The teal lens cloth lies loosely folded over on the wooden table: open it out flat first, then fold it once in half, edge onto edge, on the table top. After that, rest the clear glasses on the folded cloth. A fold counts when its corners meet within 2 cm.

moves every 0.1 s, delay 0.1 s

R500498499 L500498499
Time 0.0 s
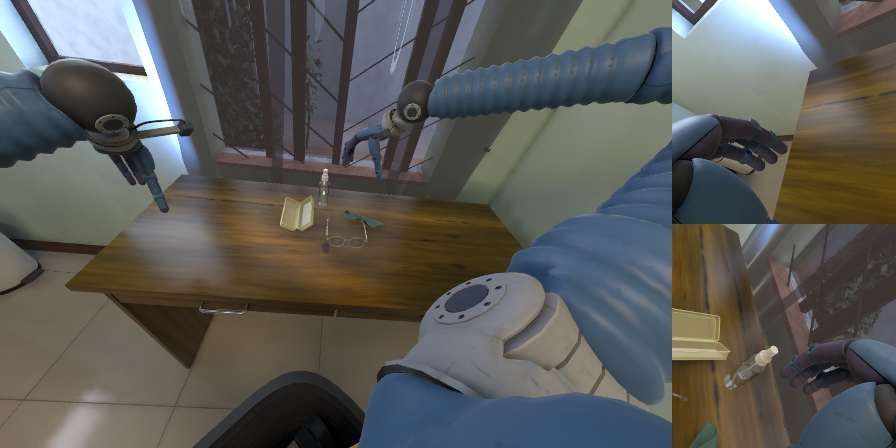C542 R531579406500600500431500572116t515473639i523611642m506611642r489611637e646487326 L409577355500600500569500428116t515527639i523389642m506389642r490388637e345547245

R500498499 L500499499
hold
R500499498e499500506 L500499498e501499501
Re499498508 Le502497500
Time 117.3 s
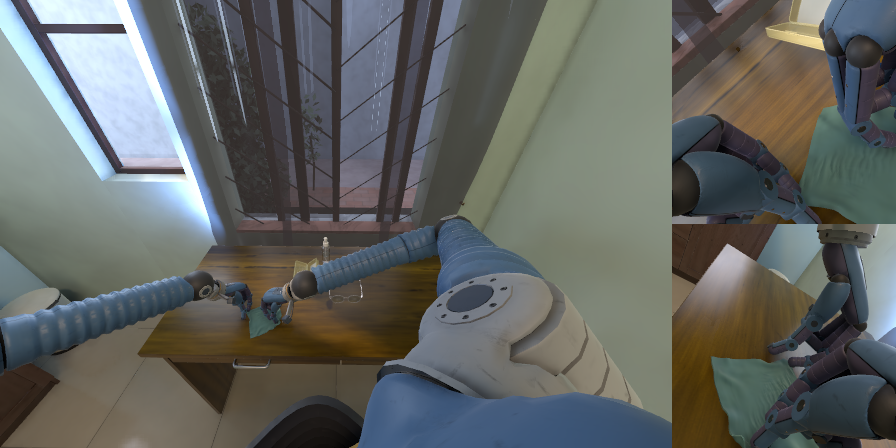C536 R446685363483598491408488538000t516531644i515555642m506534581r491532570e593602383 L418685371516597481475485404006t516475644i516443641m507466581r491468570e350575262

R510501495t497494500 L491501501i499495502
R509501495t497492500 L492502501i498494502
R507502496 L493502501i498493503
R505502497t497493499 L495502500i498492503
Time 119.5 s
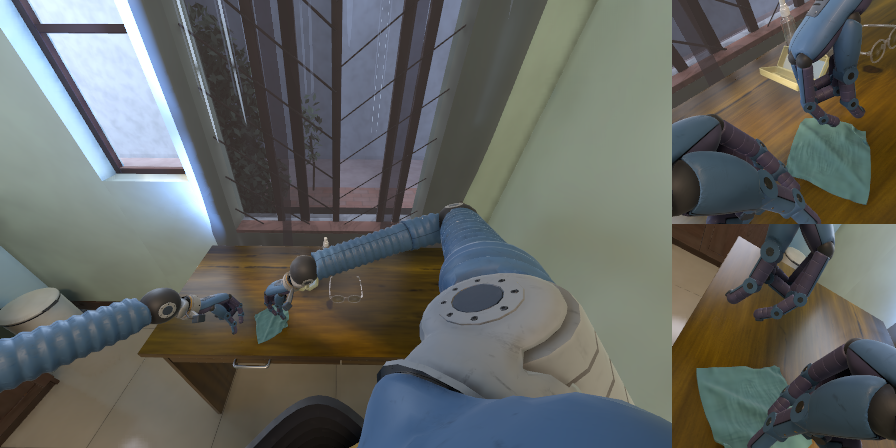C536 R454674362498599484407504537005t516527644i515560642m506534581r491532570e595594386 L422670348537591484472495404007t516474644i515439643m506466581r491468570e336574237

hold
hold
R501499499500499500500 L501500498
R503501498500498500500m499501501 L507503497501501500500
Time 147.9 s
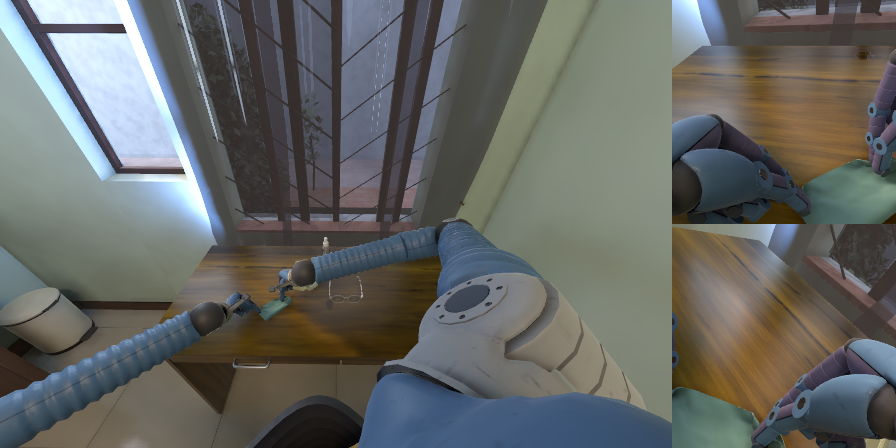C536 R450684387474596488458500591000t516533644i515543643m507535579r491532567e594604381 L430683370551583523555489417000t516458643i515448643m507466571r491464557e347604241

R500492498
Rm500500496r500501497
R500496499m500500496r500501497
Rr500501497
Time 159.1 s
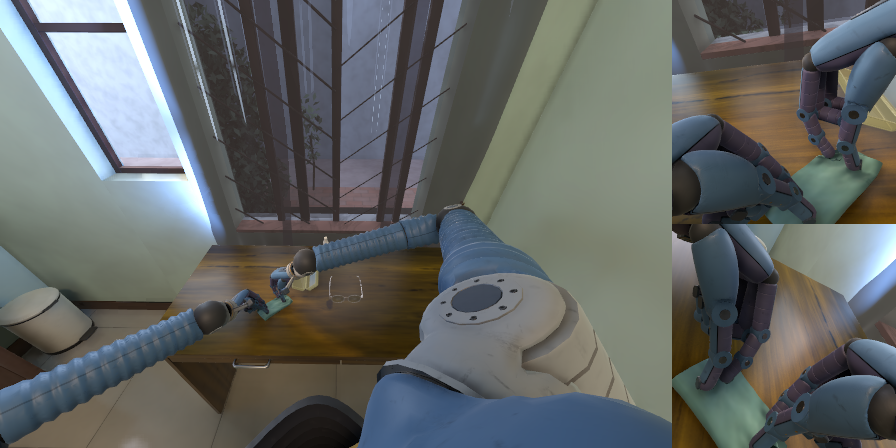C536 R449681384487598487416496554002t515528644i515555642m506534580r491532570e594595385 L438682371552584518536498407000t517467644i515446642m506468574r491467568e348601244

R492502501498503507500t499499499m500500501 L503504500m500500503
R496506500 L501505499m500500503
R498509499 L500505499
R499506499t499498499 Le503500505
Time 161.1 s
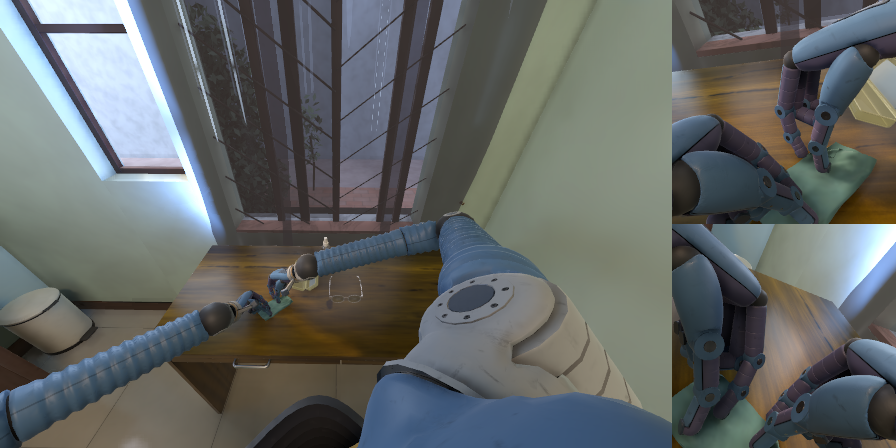C536 R444684385476596485419489558001t515528644i515555642m506534581r491532570e594600384 L439685372552583518536498407000t516471644i515446641m506469576r491469571e349604246

R505500505
R505500507 Lt494506499
R505501507 Li499496502
R505501507
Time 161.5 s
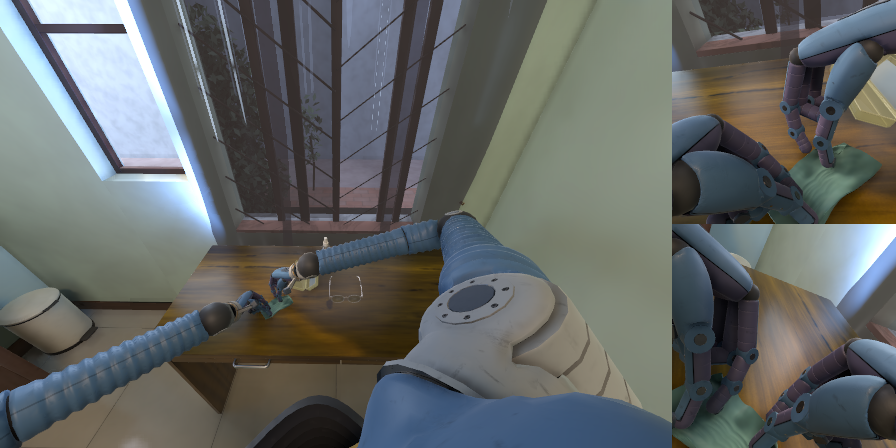C536 R446684387476596485419489558002t516527644i515555642m506534581r491532570e595599384 L439685372552583518536498407000t516471644i515446642m506469576r491469571e349604246

R505501508501500500500t495498499 Lt494507499i499495502
R504501509
R504501509t493498499 Li499495502
R504501509
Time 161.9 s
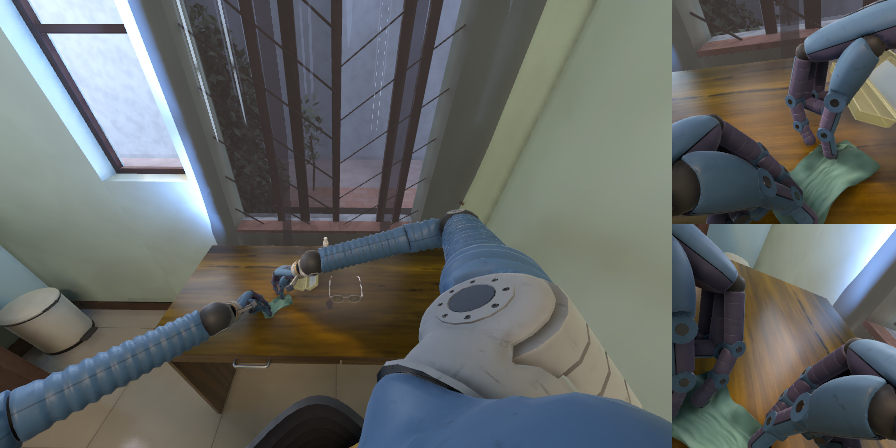C536 R447684390476596485419488558002t517527644i515555642m506534581r491532570e596598384 L439685372552583518536498407000t515471644i515446642m506469576r491469571e349604246

R504501509
R504502509 Lt493508499
R504502508t492499499 L501504498
hold
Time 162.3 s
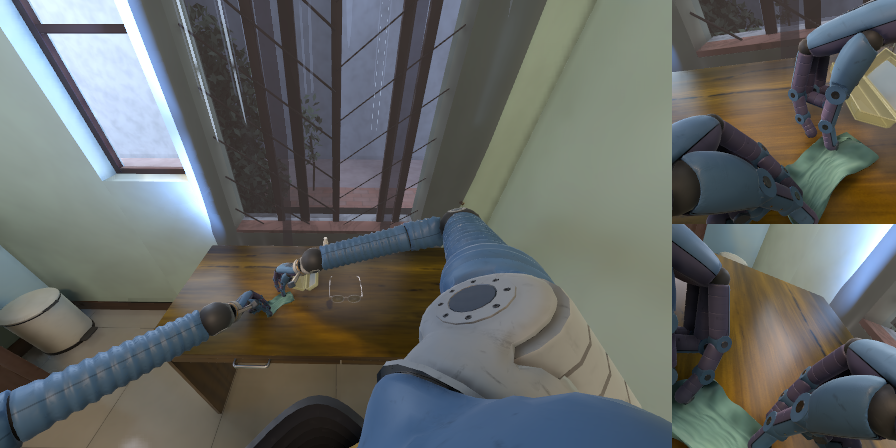C536 R448685394475596485419488558002t517527644i515555642m506534581r491532570e596596384 L439685372552583518536498407000t515471644i515446642m506469576r491469571e349604246

Li498494502
Rt491499499 L500504498499500501500
hold
Li499494502
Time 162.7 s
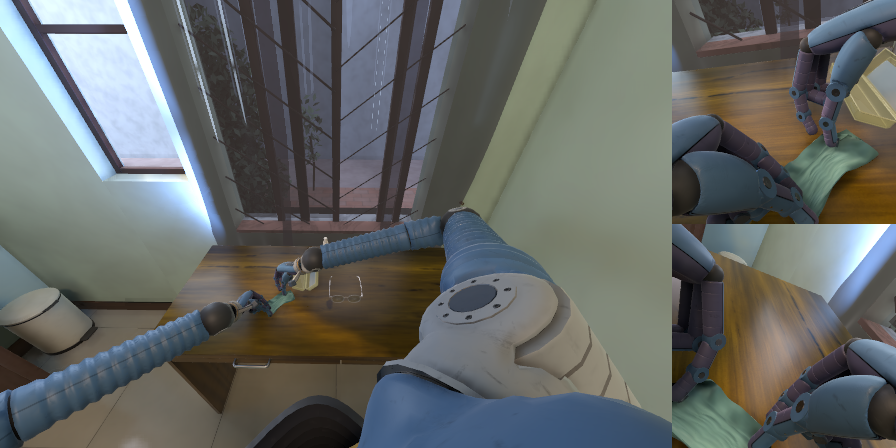C536 R448685395475596485419488558002t516527644i515555642m506534581r491532570e597596384 L440685373552584518536498407000t515472644i515446642m506469576r491469571e350604246

R500497499500500500500
R501491500t491500499
R501486502501500500500 Lt493507499i499493502
R501483501t499500500
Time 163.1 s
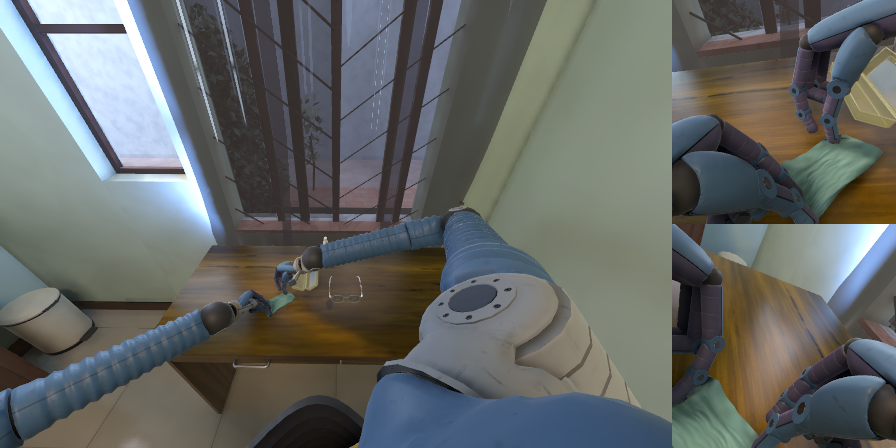C536 R449683395475596485419489558002t512528644i515555642m506534581r491532570e597595384 L439685372552584518536498407000t515472644i515446642m506469576r491469571e349604246

R500484500t502500500 L500503497
R500489500t502500500
R500495499t501500500
hold
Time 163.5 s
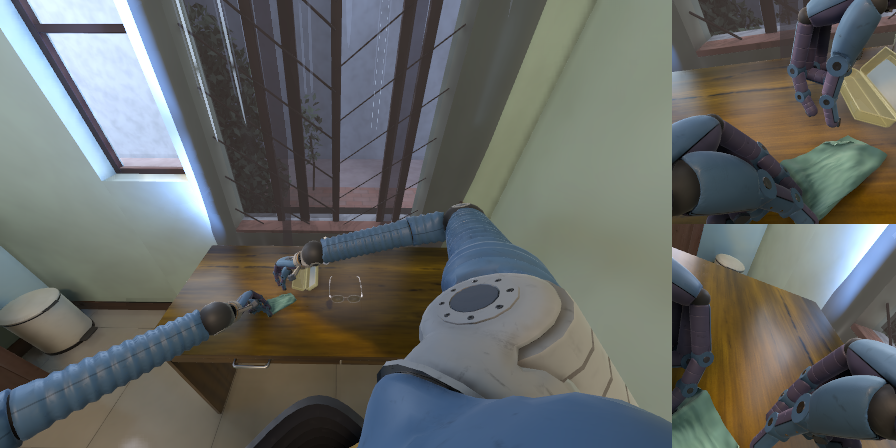C536 R449678396475596486419488558002t515528644i515555642m506534581r491532570e598593384 L439685372552584518536498407001t515473644i515445642m506469576r491469571e349604246

Rm500501500 L500504498
Rt499500499 L500497499500500500500
L500492498t493506499
Rm500500501 L498488499
Rt499498499 L490483500497500500500t500499500i501505498m501496504
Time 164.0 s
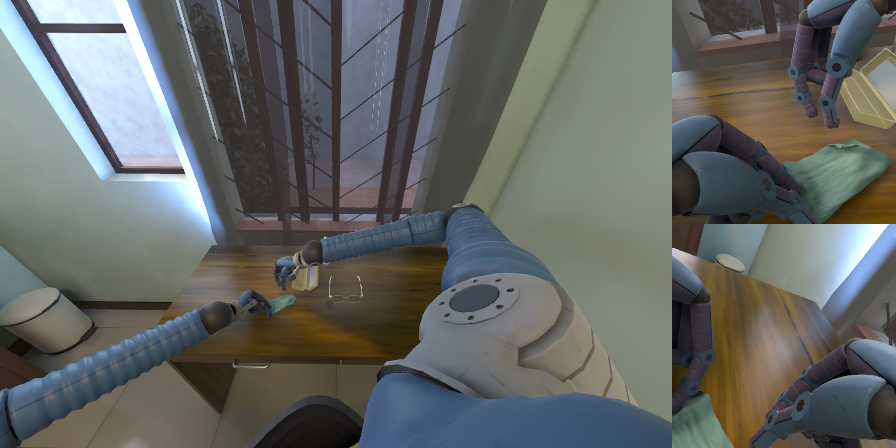C536 R449678395475596486419488558000t516530644i515555642m506535581r491532570e598593384 L440684372552584517536497407004t513474644i514439644m506469576r491469571e349603246

L482481501494500500500t502491500i502513495m501496502r500500498
L476481502492500500500t502485500i502518493m501498499r500500496e492454516
Rt499497499 L474484502491500500500t500502500i500501500m500499502r501500500
L477485503492500500500t498507500m500500503r500500502
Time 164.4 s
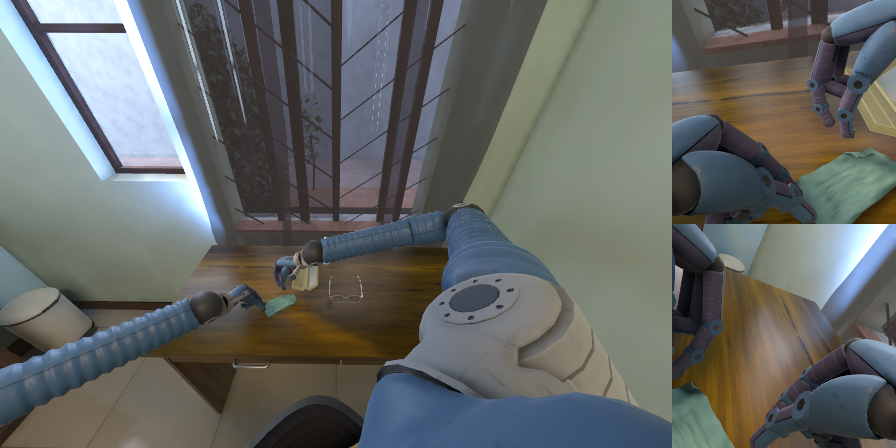C536 R449678395475596486419488558000t516531644i515555642m506535581r491532570e598593384 L433678372552585511536491407000t516465644i516450640m506467576r491469569e346591249

Ri501500500 L484490501494501500500
L492494500
L498496499
Ri499500500
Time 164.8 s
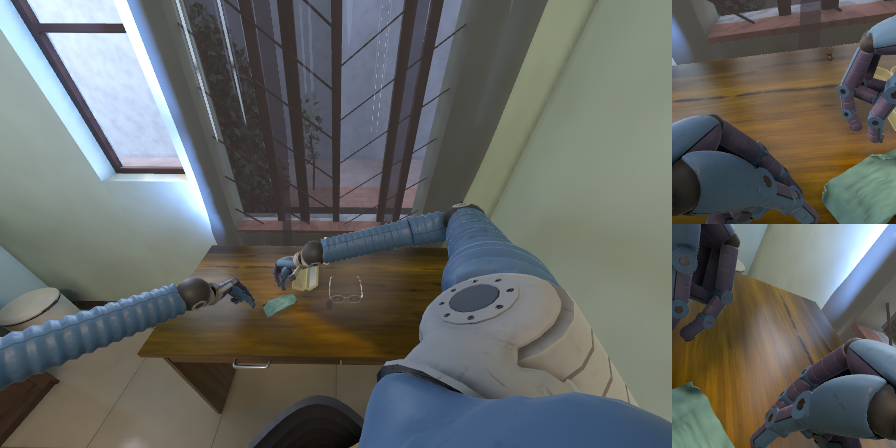C536 R449678395475596486419488558000t517531644i516555642m506535581r491532570e598593384 L426674373552585504535483408000t516470644i515445642m506468577r491469571e344579252

hold
R500496498
R501490497 L503499499
R503481496 L505499500
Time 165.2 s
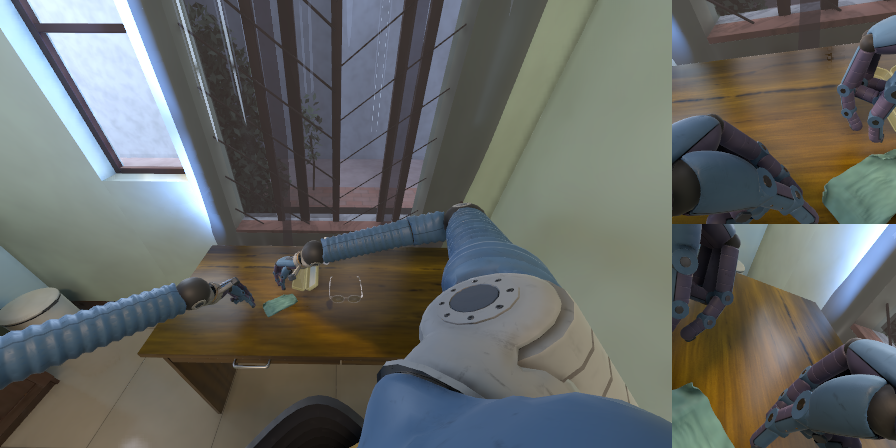C536 R449677395475596486419488558000t517531644i515556642m506535581r491532570e598593384 L426674373552585504535483408000t516470644i515445642m506468577r491469571e344579252

R505472495 L507499501500501501500
R507467494500500499500 L508499502501503501500
R515467493500500498500 L511499503502506502500
R523472491499500496500 L513500505502509503500e510491519
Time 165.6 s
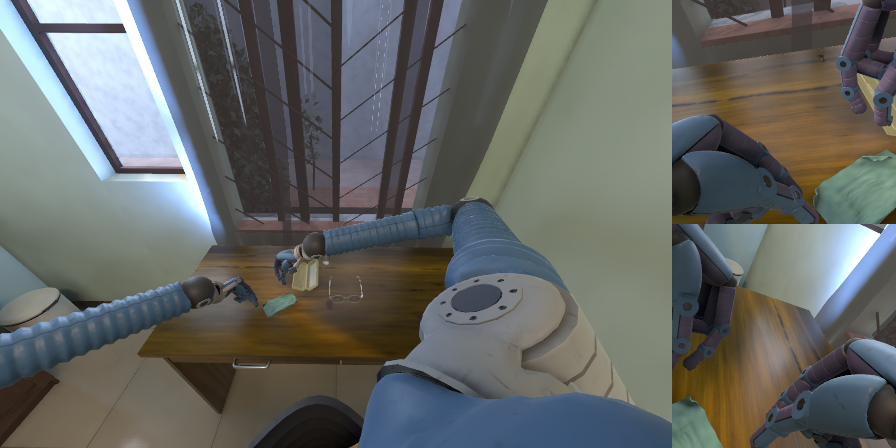C536 R452666393476596486419489558000t517531644i515556642m506535581r491532570e602587384 L429674374551586503532484407000t516470644i515445642m506468577r491469571e345579254

R530478490499500494500 L517500507503513504500t499502499e513487524
R533483489498500493500 L520499508504515504500m500499503e515486526
R533485489498500494500 L522500508504516504500
R530485490498500494500 L522500509504516505500
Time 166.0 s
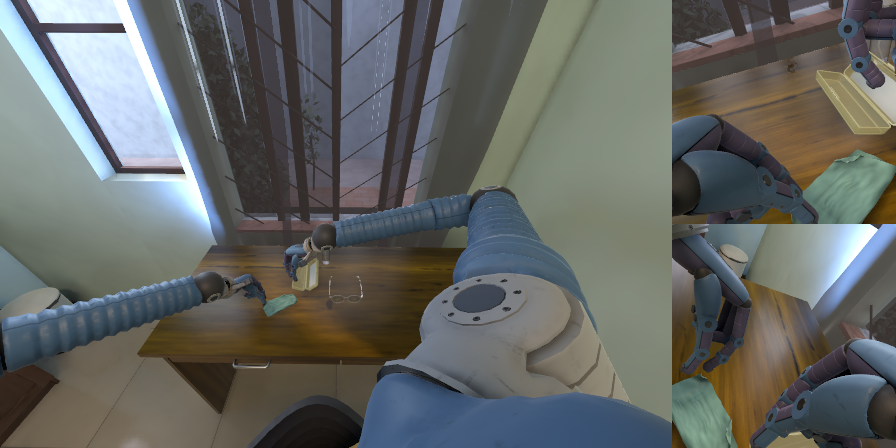C536 R465658389484597484419496558000t517531644i515556642m506535581r491532570e611577381 L436675377546589497514489402000t517469644i515445642m506468577r491469571e350574262

R524487492499500495500 L523500509504517505500m500499502e520496526
R518490494499500496500 L522501508504517504500e518505520
R511494496 L521501507504516504500t498503500
R506496497 L520500507504515504500
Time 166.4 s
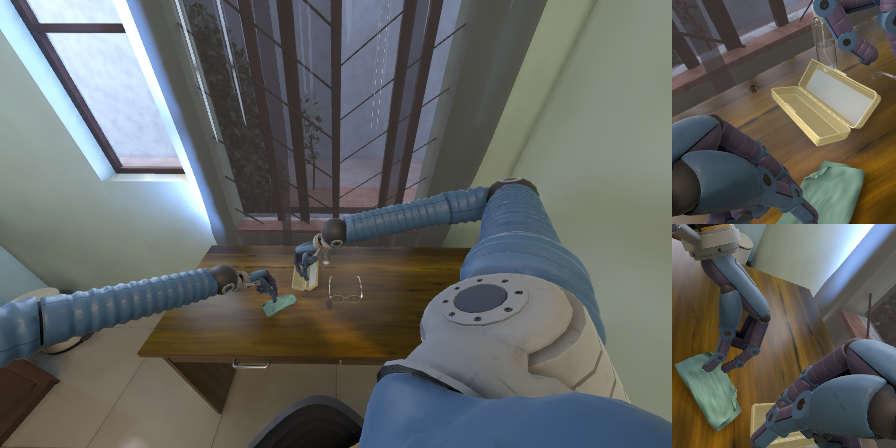C536 R475654386490598482419502559000t517531644i515556642m506535581r491532570e618570378 L445676381538592491490495401000t517469644i515445642m506468578r491469571e356572271

R503498498500500499500t499497498 L517502505503513504500
R502499498 L511504503502510503500
R501498498 L507508501
R501498498 L504512500
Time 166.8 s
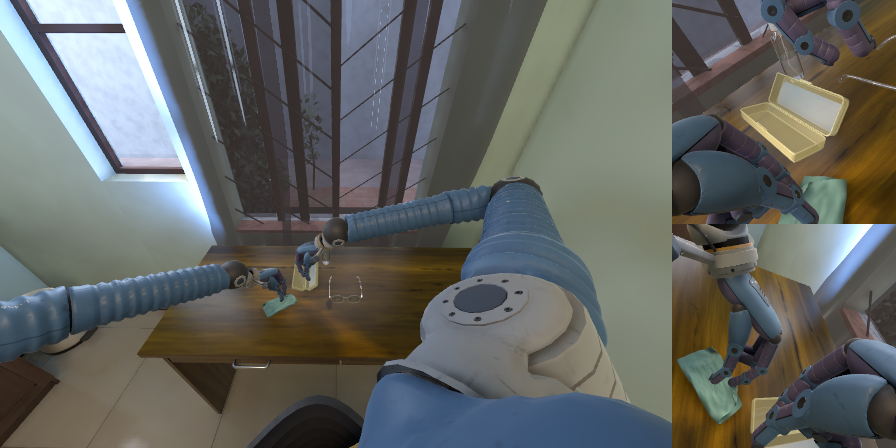C536 R476654386491598482419503559000t517533644i515556642m506535581r491532570e619569377 L451679383532594489473497404000t517470644i515445642m506468578r491469571e362572277

R501498499 L502514499e508513505
R501498499 L501513499e507511504
R501498499t498494499 L500507499
hold
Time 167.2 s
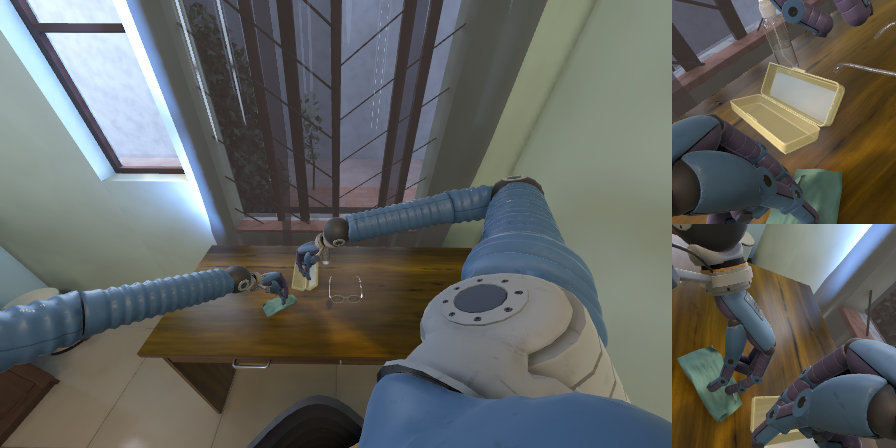C536 R477653386491598482419503559000t517534644i515556642m506535581r491532570e619568377 L452685384532594489473497404000t517470644i515445642m506468578r491469571e364576278

hold
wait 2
L501499498
L501500498
L501501498
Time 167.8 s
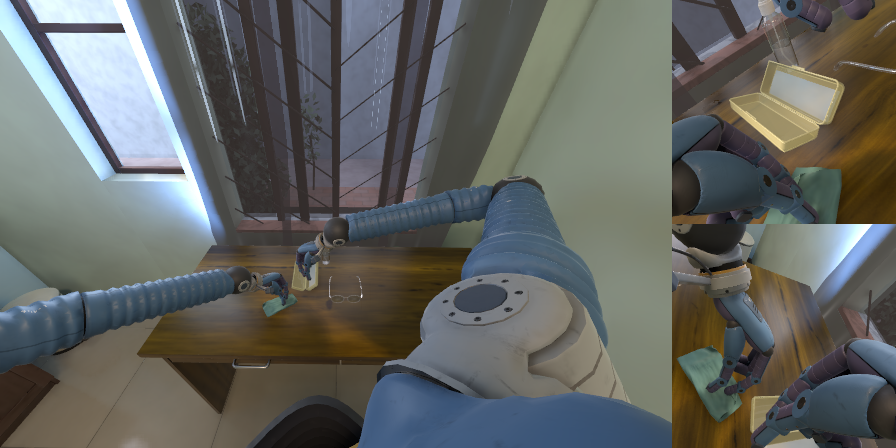C536 R477653386491598482419503559000t517533644i515556642m506535582r491532570e619568377 L452685383532594489473498404000t517470644i515445642m506468578r491469571e365577278

L501501498t498504500i500498500
L501502498t497509500i500495500
Lt497514500i500490500
L501501497t496520500i499489501
Lt496523499i500489501
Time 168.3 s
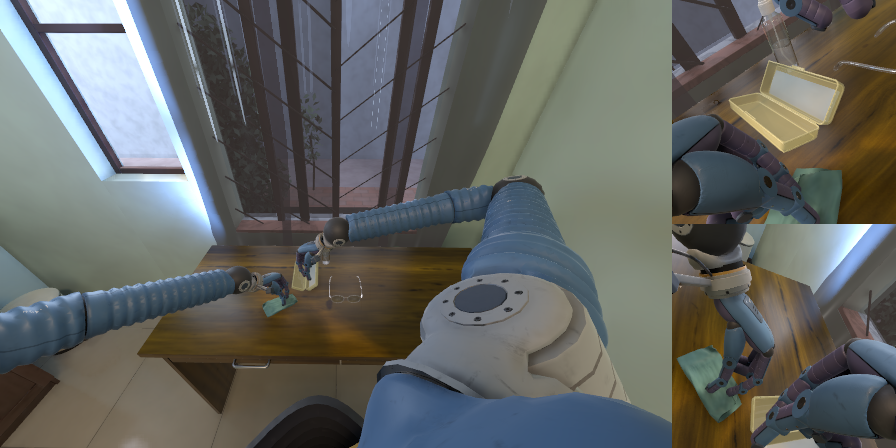C536 R477653386491598482419503559000t517533644i515556642m506535582r491532570e619568377 L452685384532594489473498404004t517473644i516440642m506468578r491469571e365577279

Lt496520498i500492500m501498501
L499501497t496515498i500492500
Rt498495500 Li499493500
Lt499496501i500504500m500499500r500500499
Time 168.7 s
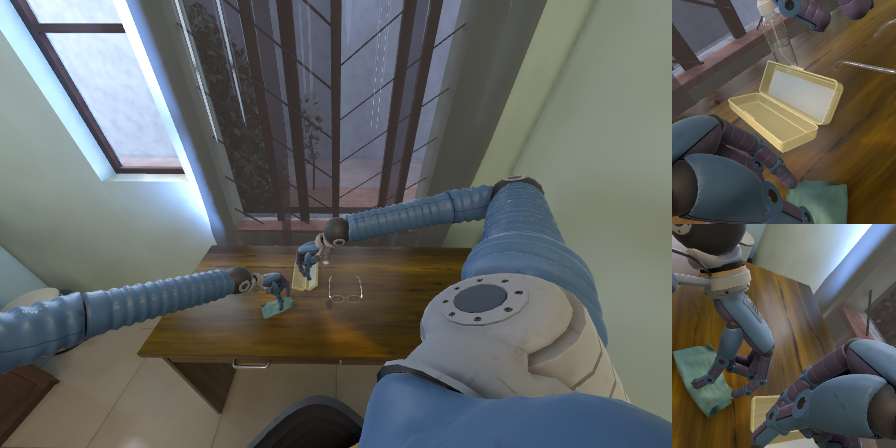C536 R477653386491598482419503559000t517533644i515556642m506535582r491532570e619568377 L452685383532594489473497404030t515494644i516432641m506467580r491469571e365577278

Lt500485502i500511498m500500497r500500496
L501501498t500479502i501517496m500500496
Rt499498499 Lr500500496
Lt499484501m500500496r500499496
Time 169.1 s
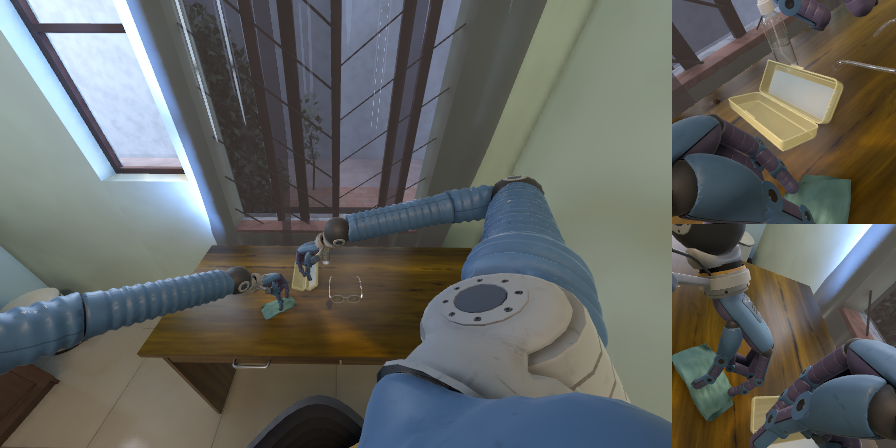C536 R477653386491598482419503559000t516530644i515556642m506534582r491532570e619568377 L452685383532594488473497404021t516489645i516441639m506465578r491469567e365577278

L500501499t498503499i499484504m500500502r500500504
Lt497506499
L499501498t497508498
R500498498 Lt496506498
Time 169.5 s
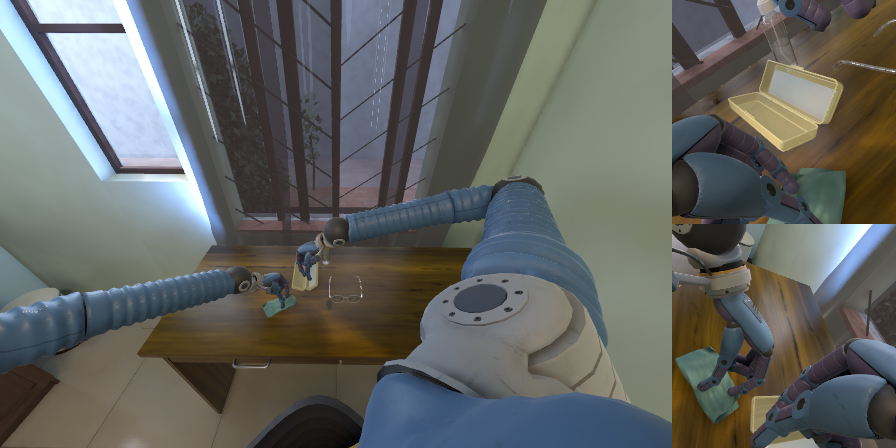C536 R477653386491598482419503559000t517531644i515556642m506534582r491532570e619568377 L452685384532594488473497404020t517484645i515434641m506464578r491469569e365577279

L499500496t496505499
Lt496505499i500496501
L500501497t496505499
Li499496502
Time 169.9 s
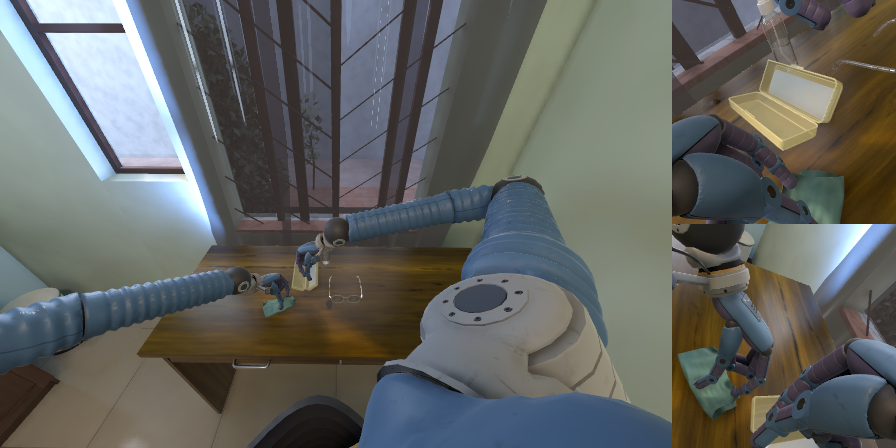C536 R477653386491598482419503559000t517531644i515556642m506534582r491532570e619568377 L452685383532594489473497404024t516487644i515432641m506465578r491469571e364577278

L500501497t496504499
hold
Li499496501
Lt497502499i499496501
Lt497501499m501501502
Li499495501
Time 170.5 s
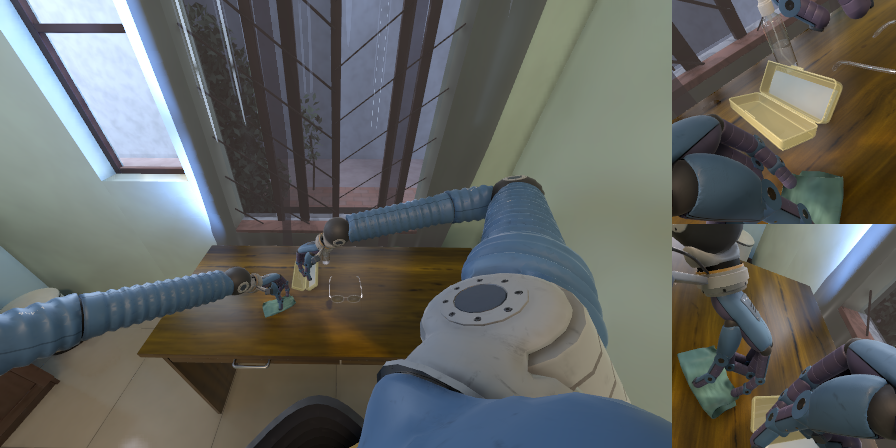C536 R477653386491598482419503559000t517531644i515556642m506534582r491532570e619568377 L452685383532594489473498404026t514489644i515431642m506465578r491469571e364577278

L500497499500500500500t499499500i500500501
L500492498t500499500i500501500
L499487497t500492501i501509498m500501500r500500498
L496485496500498501500t500485501i502515495m500500496r500500496
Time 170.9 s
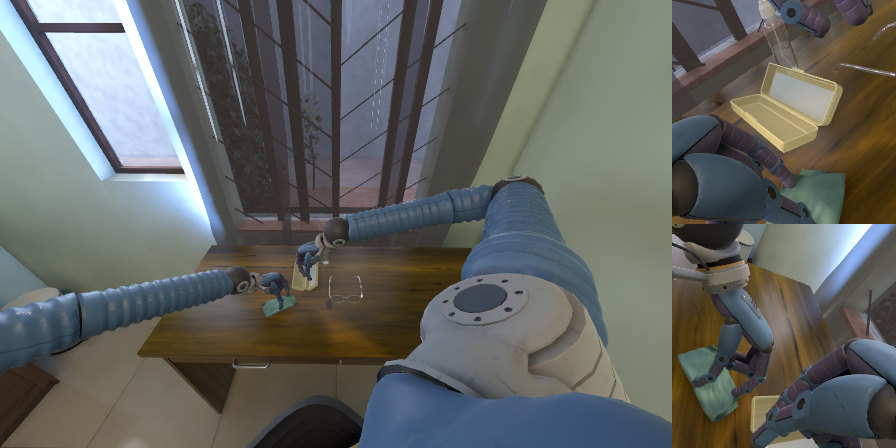C536 R477653386491598482419503559000t517531644i515556642m506534582r491532570e619568377 L452683382533594489473498404025t516488644i515431643m506465579r491469571e364576277

L494486496500495500500t499482501i501517495e494500494
L491490495500491500500t498502499i499494501m500501502r500500502e492512489
L493496495500493500500m500502504
hold
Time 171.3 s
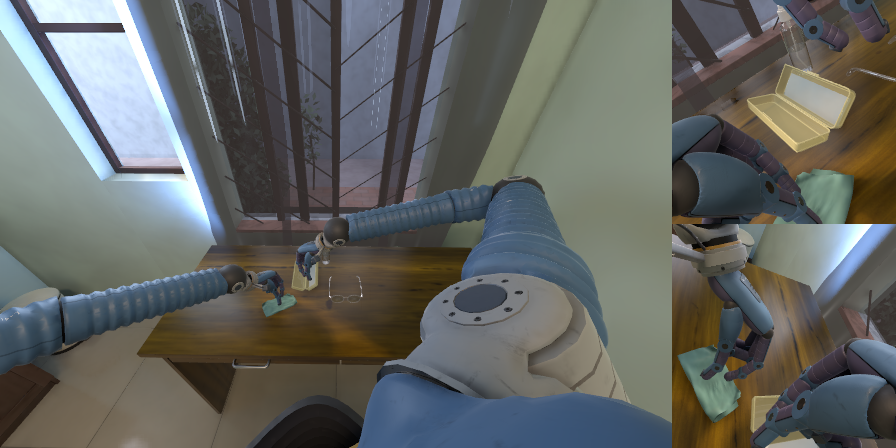C536 R477653386491598482419503559000t517531644i515556642m506534582r491532570e619568377 L449679381533594492482498402012t516479645i515440640m506464577r491469569e360576274

Lm500501502
L500498499t499501500i500498501
L499498498500498500500t499502500
L498497498500495500500
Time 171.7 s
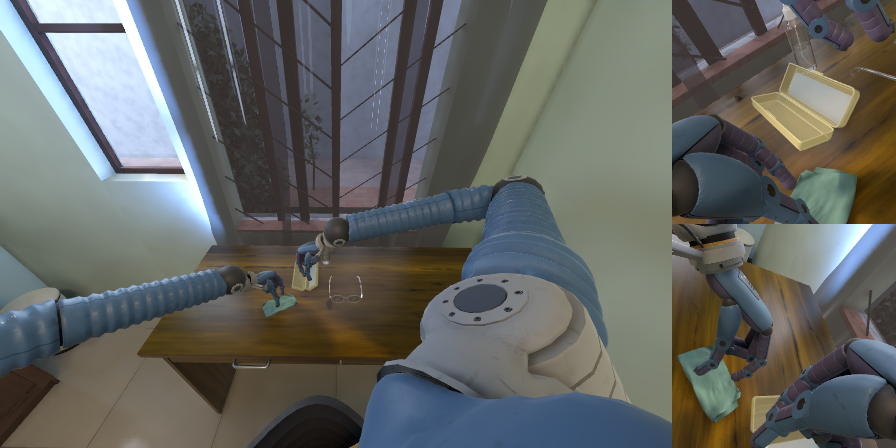C536 R477653386491598482419503559000t517531644i515556642m506534582r491532570e620568377 L448679381533594492483498401022t516485644i515432642m506465578r491469571e359577273

L497497497501492500500
L496497496501489500500
L494497496501485500500m501501502
L494498496501483500500e497526486
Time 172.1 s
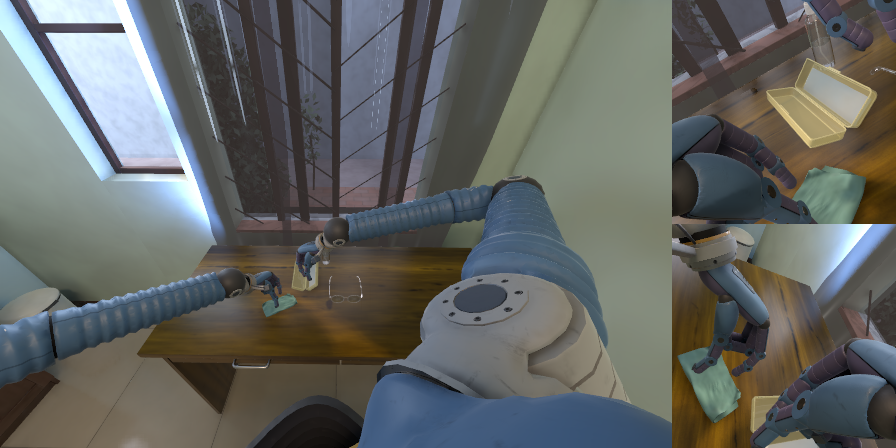C536 R477653386491598482419503559000t517531644i515556642m506534582r491532570e620568377 L447679381534594497497498400024t516487644i515431643m506465578r491469571e357581269

L493497496501482501500
L493496496501482501500
L493497496501482500500
L493497497501482500500
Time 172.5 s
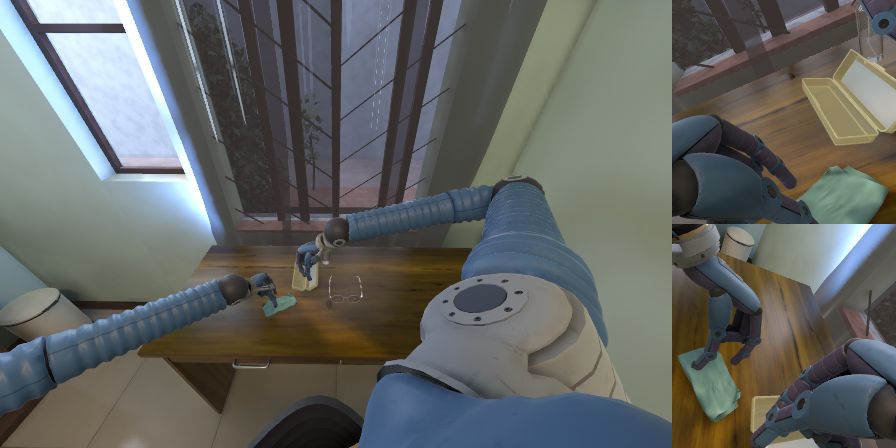C536 R477653386491598482419503559000t517531644i515556642m506534582r491532570e620568377 L444678380533594507523500403024t516487644i515431643m506465579r491469571e355592262

L493497497501482501500e505518496
L494497496501482501500e506515498
L494497496501482500500e507516499
L494496496501482500500e508516500
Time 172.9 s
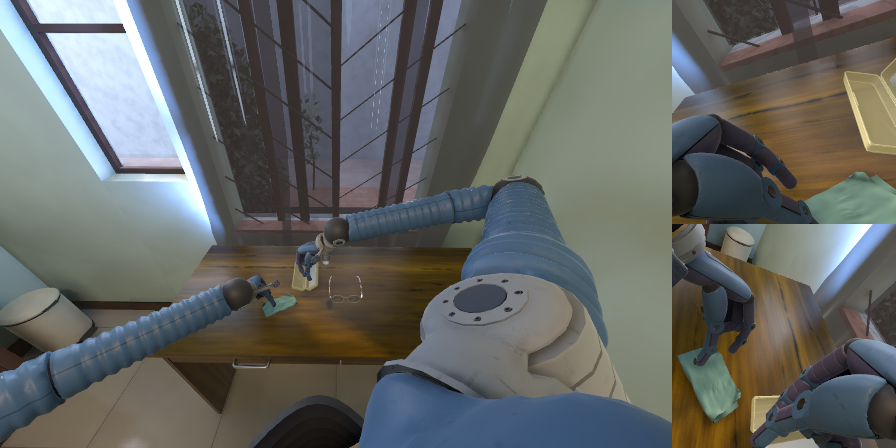C536 R477653386491598482419503559000t517531644i515556642m506534582r491532570e620568377 L440677380529594517548501413024t516487644i515431643m506465579r491469571e356601258

L494497496500482501500e509515502
L494497497500482501500e510513504
Rt498496500 L495498497501482501500e511513505
L495498497501483501500e511512505
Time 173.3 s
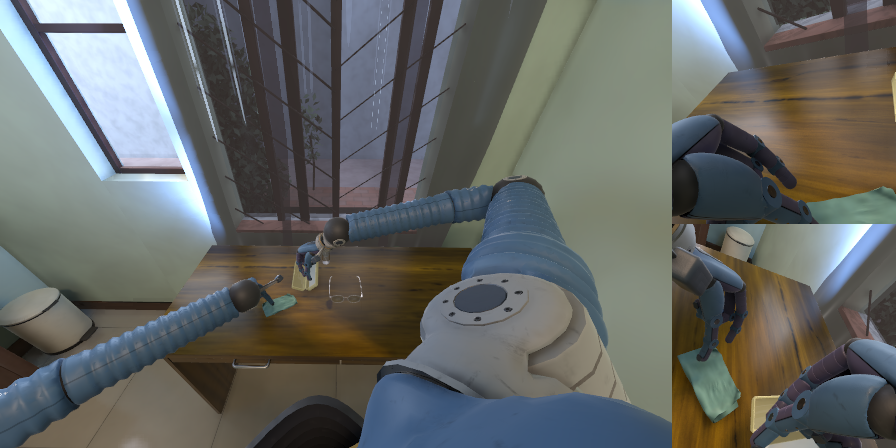C536 R477653386491598482419503559000t517531644i515556642m506534582r491532570e620568377 L437676380523594525570501429024t516487644i515431643m506466579r491469571e359607258

L494500496501486501500e509511503
L493503496500490500500e507509502
L494508496500495500500e505508500
L495512496e504507499
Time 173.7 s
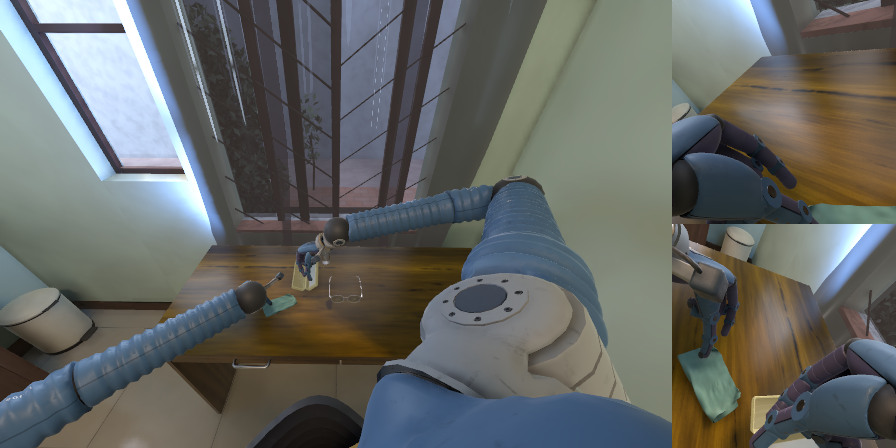C536 R477653386491598482419503559001t516529644i515556642m506534582r491532570e619568377 L434678379518594529582502443024t516487644i515431643m506466579r491469571e361611258

Rt499499499 L497514497e504507499
L498513498e505508500
L499509498e505506501
Le503502502
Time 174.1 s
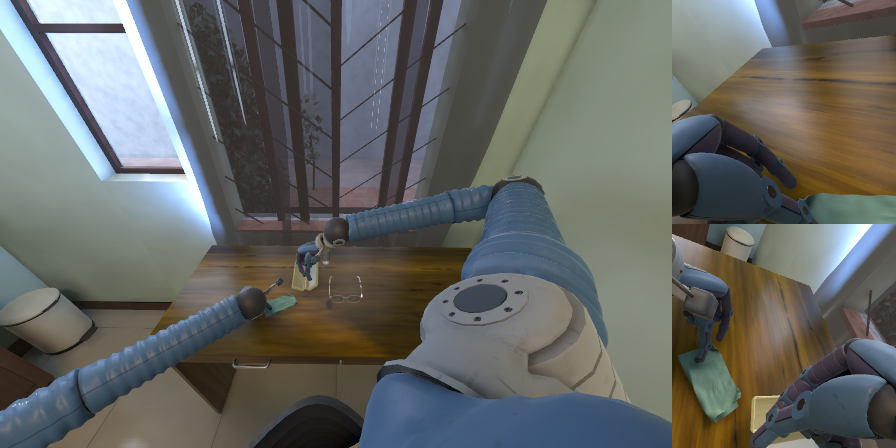C536 R477653386491598482419503559000t516531644i515556642m506534582r491532570e620568377 L433684378518594529582502443024t516487644i515431643m506466579r491469571e362614257

L500498499
hold
hold
L501498499500499500500
L501499499501499501500
